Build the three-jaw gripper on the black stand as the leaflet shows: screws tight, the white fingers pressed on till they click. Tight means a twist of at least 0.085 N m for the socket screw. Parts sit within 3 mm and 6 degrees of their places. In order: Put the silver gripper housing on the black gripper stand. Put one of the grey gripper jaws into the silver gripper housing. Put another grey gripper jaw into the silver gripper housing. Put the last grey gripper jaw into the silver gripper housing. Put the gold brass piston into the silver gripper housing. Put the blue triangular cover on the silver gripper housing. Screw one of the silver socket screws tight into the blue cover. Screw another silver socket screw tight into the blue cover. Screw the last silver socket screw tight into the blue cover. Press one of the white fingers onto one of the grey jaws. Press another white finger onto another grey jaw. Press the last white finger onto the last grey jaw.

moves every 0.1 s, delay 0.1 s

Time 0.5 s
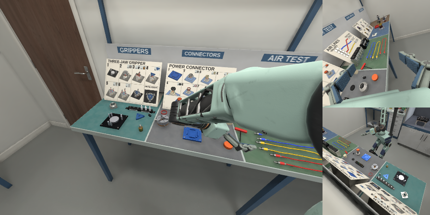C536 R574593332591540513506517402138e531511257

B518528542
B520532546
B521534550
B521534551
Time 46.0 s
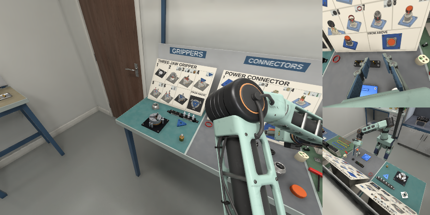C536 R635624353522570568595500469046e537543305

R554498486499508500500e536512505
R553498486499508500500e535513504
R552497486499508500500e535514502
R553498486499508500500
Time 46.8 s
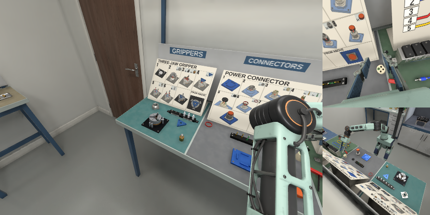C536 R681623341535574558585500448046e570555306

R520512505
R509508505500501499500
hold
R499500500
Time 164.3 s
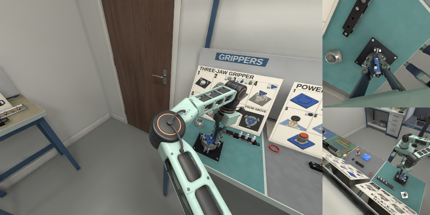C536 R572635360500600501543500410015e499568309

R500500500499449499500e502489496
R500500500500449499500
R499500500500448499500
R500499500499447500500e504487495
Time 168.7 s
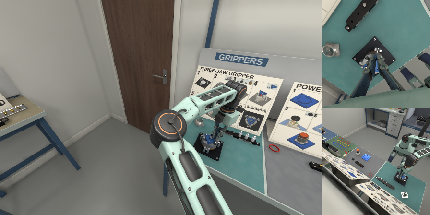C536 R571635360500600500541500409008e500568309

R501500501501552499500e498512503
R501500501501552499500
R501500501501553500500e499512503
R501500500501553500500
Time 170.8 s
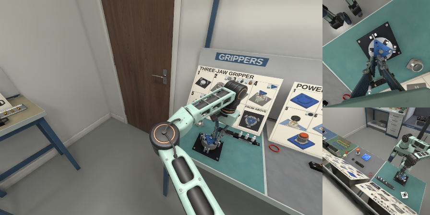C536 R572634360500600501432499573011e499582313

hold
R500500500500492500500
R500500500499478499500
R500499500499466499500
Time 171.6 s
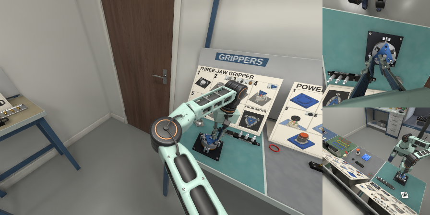C536 R572634360500600500400500505015e499576312

R500500500499447500500
R501500500499448499500e500491497
R500500500500449499500
R499499500500447499500e500490496
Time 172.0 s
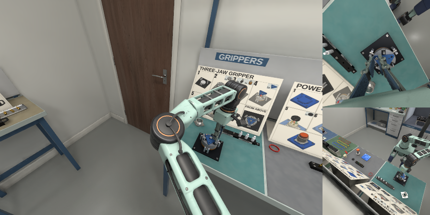C536 R572635360500600500427500432015e499571310

R500499500499448500500
R500500501499447499500
R500500501499448499500e501489496
R500500500499448499500
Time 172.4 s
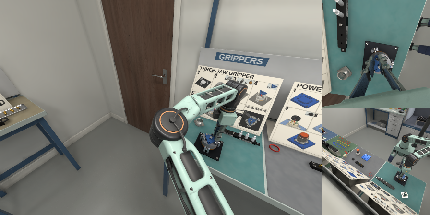C536 R572634360500600501496501400015e500565308

R500500500499448500500
R500499500499448500500e504486495
R500499500500447499500
R500500500500447499500e504487495
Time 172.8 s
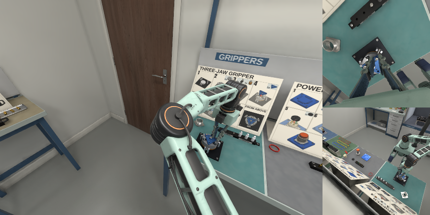C536 R571634360500600500567500426015e502560306

R500500500499447499500
R500500500499448500500
R500500500499448500500
R500500500500449499500e506487495
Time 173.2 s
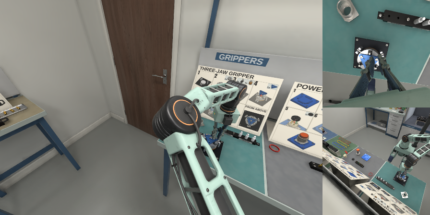C536 R571634360500600500600500497015e504553304

R499500501500449499500
R500500500499448499500
R501500500499447500500
R500500500499449500500e511487494
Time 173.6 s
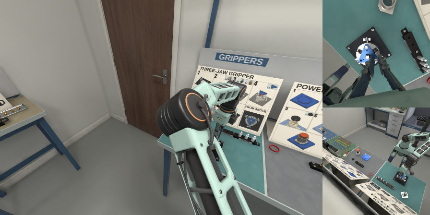C536 R571635360500600500573500568015e508547301

R500499500499448499500
R500499500500448499500
R500500500500448500500e512486493
R501500500499453500500
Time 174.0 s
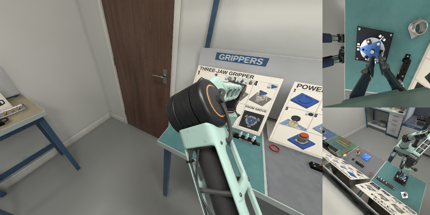C536 R571634360500600501502499600015e513540298

R500500500499460500500
R500500500500473500500
R500500500500488500500
hold
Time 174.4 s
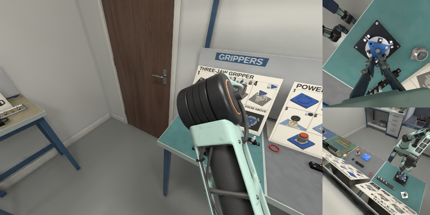C536 R571634360500600501453499588015e518536296

hold
R500500500500500500485
hold
hold
hold
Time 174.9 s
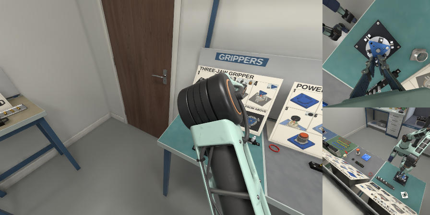C536 R571634360500600500452500588010e518536296

hold
hold
R499500502501508500500
R499500502501522500500
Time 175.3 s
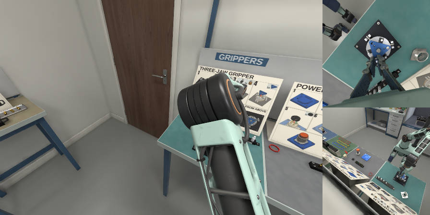C536 R571634360500600500452500588009e518536296

R499499502501537500500e488510505
R499499502501548500500
R499500502501554500500
R499500502502554500500e485515507
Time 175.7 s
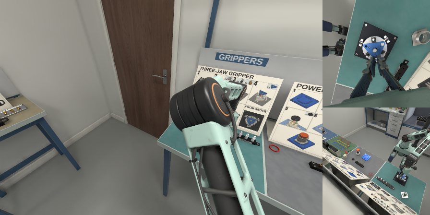C536 R571634360500600500501500600009e514540298

R499499502502555500500
R499499502502555500500
R499499502501555501500e488517507
R499499503501555501500
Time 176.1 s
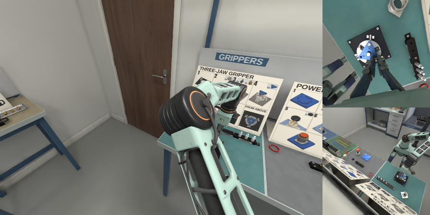C536 R571635360500600500574500567009e508546301

R500499503501555500500
R500499502502555500500
R500499502502556500500e490517506
R500499502501556500500
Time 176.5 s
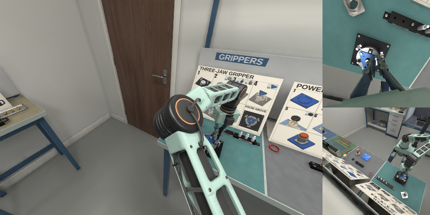C536 R571635360500600500600500492008e505553304

R500499502501556500500
R500499502501556500500e493517505
R500500501501555500500
R500500501501556500500
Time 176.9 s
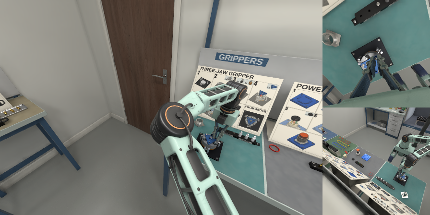C536 R571635360500600500562500422008e502560307

R500500501501552500500
R500500501501544500500e497512504
R500500501501530500500
R500500501500514500500
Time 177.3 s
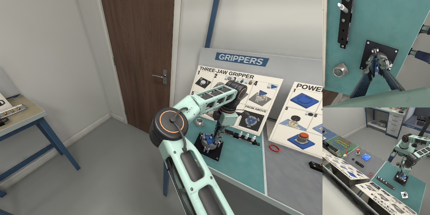C536 R572634360501600500492500400009e500566308

hold
R500500501
hold
R500500501501503500500
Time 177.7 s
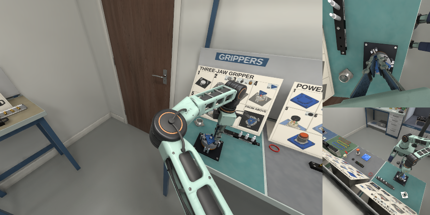C536 R572635360501600500479500402008e500567309

R500500501501509500500
R500500501501514500500
R500500501500518501500
R500500501500519501500e500507503
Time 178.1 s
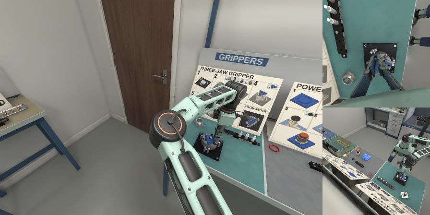C536 R572635360501600500467501406008e499567309

R500500501501517500500
R500500501501512500500
hold
hold
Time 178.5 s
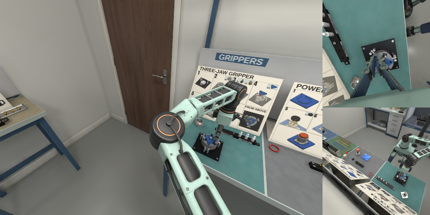C536 R572635360500600500445500416008e499570310

R500500501500506500500
R500500501500513500500
R500500501501518500500
R501500501501520500500
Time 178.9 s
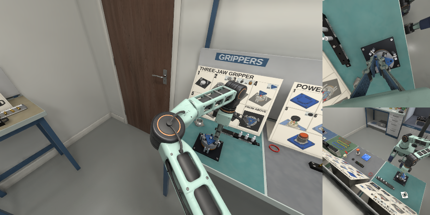C536 R572635360500600500437500422008e499570310

R501500500501519500500
R501500500500516500500
R501500500500509500500
hold
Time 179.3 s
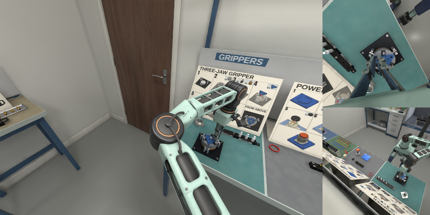C536 R572635360500600501419500442009e499571310

hold
R501500500500500499514
R501500500500500499506
R500500500500500500500
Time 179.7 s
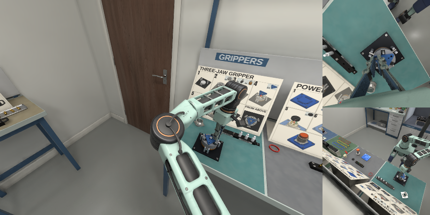C536 R572635360500600500417500444010e499571310

hold
hold
hold
R505494503500496500500
R511489506500492500531e512498505
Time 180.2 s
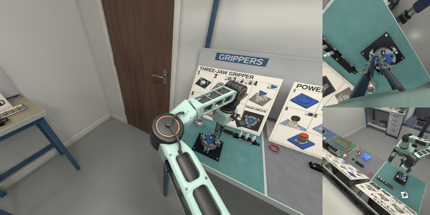C536 R572635360500600500417500444015e499571310

R517491510500488500500
R520496512500484500500
R523498514500482500500
R525499515500481500500
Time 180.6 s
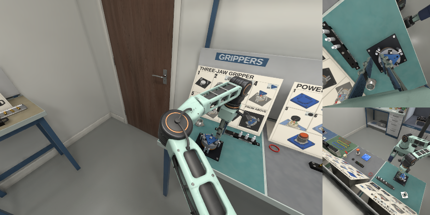C536 R578631364500600500428500430035e507570313

R525500515500481500500
R524500514500481499500
R523500514501482499500
R524500514501481500500
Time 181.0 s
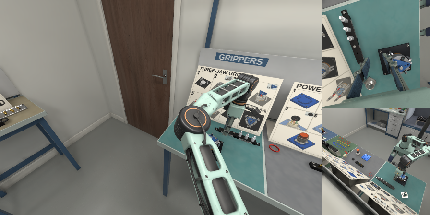C536 R589631370500600500451500413046e520569317

R525501514500481500500
R525502514500482500500
R526505514501482500500
R526507512501484500500
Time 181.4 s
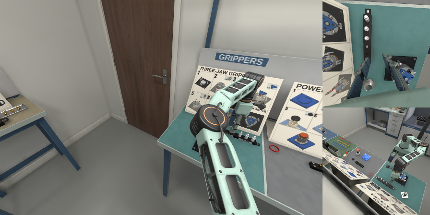C536 R600631376500600499478499403046e534570319

R522510509501489500500
R518512506501493500500
R510508503
R503503501500499499500
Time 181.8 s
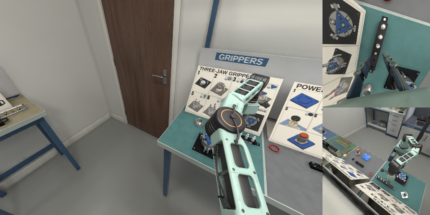C536 R610635380500600500496500400046e546574320

R500500500
hold
hold
R500508500501500501474
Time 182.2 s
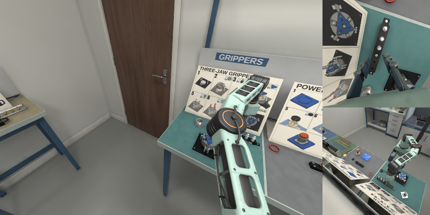C536 R611636380501600500497500400046e547574320

R499517500
R500521500
R500519500
R500515500e497509502
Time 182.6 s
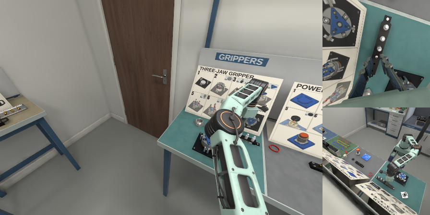C536 R611641381500600501497501400021e546576320

R500511500e497509502
R500506500
hold
hold
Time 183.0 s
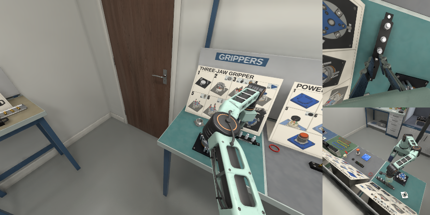C536 R611647380500600501497501400020e545580321

R500500500500500500480
hold
hold
hold
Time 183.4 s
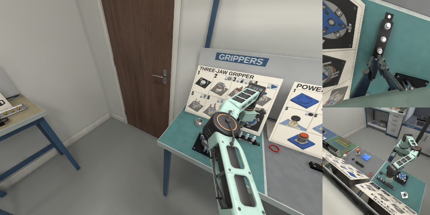C536 R611646380500600501497501400009e545579321

hold
hold
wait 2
R500493500
R500487500
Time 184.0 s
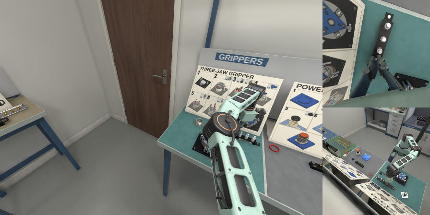C536 R611647380500600501497501400008e545579321

R500484500
R500487499
R500492500
R500497500
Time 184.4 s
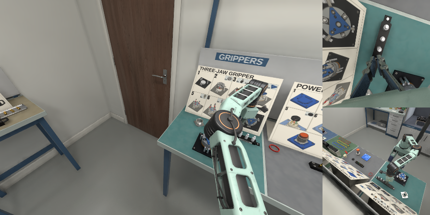C536 R611641380500600501497501400008e546577321

hold
hold
hold
R490493500500499500500
R479486500500497500500
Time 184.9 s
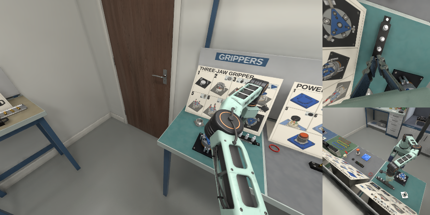C536 R611640380500600501497501400008e546576321

R470482497500492500500
R469483494499487500500
R472485493499484500500
R476488492499482500500
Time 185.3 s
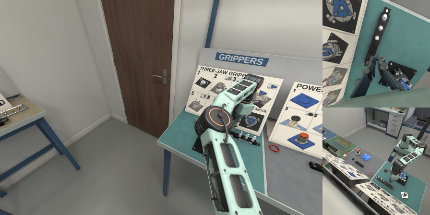C536 R600633379500600501508501400008e535571319

R481492492499482500500
R482493492499482500500
R484494492499482500500
R486495492499482500500
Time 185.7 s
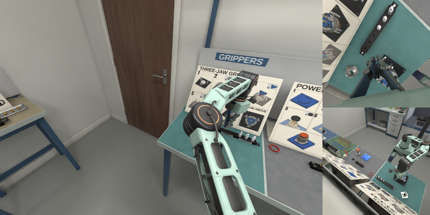C536 R590629376500600501535501406008e525566317

R487496492500482500500
R487497492500482500500
R487497492499482500500e487496495
R488497492499482500500
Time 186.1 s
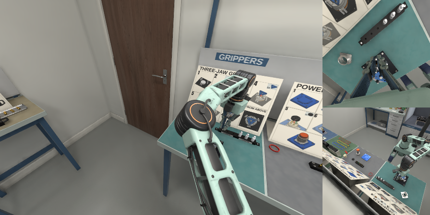C536 R584628372500600501559501419008e518562314

R489498492499482500500
R489497492499482500500
R489498493500483500500
R490498492500483500500
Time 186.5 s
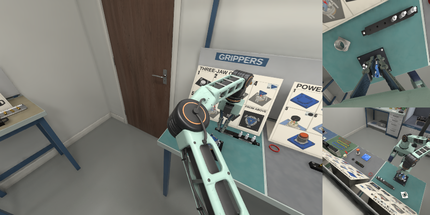C536 R579626369500600500579500439008e513560311

R490498491499482500500
R490498492499482500500
R490499493499482500500
R490499492500482500500e489495492
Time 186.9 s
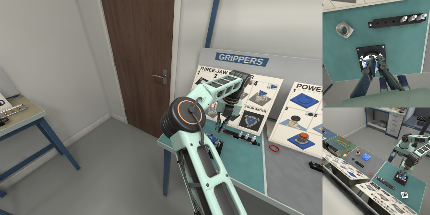C536 R574626365500600500593500462008e508556307

R490498492500482500500
R490498492500482500500
R490499492499482500500
R489499492499482500500
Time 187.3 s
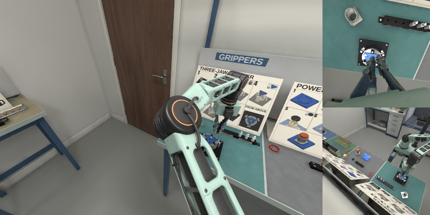C536 R570625362500600500599500489008e504553304

R490500492500483499500
R490500492500482500500
R490501491499482500500
R491502492499483500500
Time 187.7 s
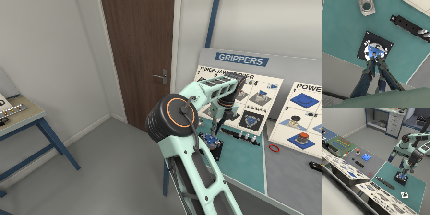C536 R565625358500600500599500517008e501549299

R490504493500483500500e492495491
R491506493500484500500
R493509495500488500500
R496511497500493500500
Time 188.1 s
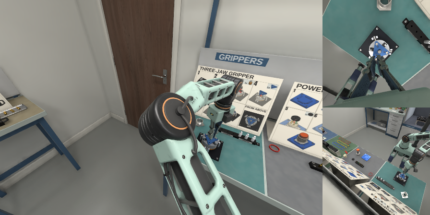C536 R561627355500600500591500541008e498546295

R498508499500497500500
hold
hold
hold
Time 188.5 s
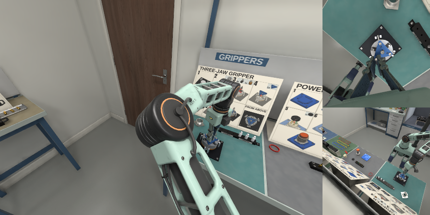C536 R560630354500600500588500547008e497546294

R500503499
R500507499
R499508500500499500500
R500506500
R500503500
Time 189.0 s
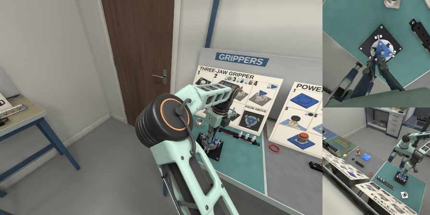C536 R560632354500600500588500547008e497546295

hold
hold
R500501500
R500503500
R500504500
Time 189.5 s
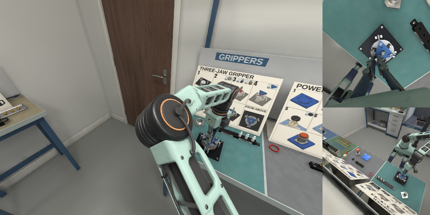C536 R560633354500600500588500548008e497547295

R500503500500503500500
R501502500501514500500
R500501500501528500500e493511504
R500501500500541500500
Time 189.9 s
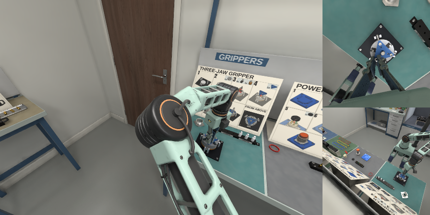C536 R560634354500600500592500540008e496548295

R500501500500549500500
R500501500501552500500e491519507
R500501500501552500500
R500501500501552501500
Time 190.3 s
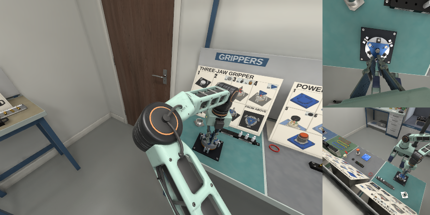C536 R560634354500600500596500472008e492555298

R499501500501553501500e493519506
R499501500500552500500
R499501500500552500500
R499501500501552501500e496516505
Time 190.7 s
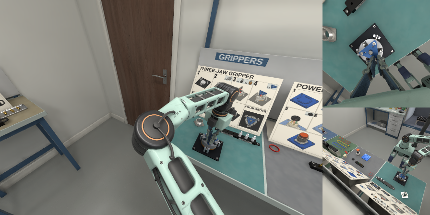C536 R560634354500600500548500412008e490562300

R499501500501553501500
R499501500500552501500
R499501500500552501500e498515505
R499501500501551500500
